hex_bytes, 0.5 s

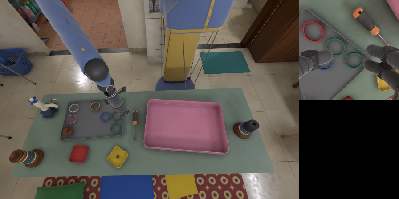R -213 762 352, 1 100 -1, 64 -2 -77, 56, tips 0 -40 164, 15 39 166, -15 38 166. Base. Camera 914, -3 88 48, 100 4 0

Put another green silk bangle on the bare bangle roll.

61B5F4C717FE7EC905A16800800800800800800800800800800800800
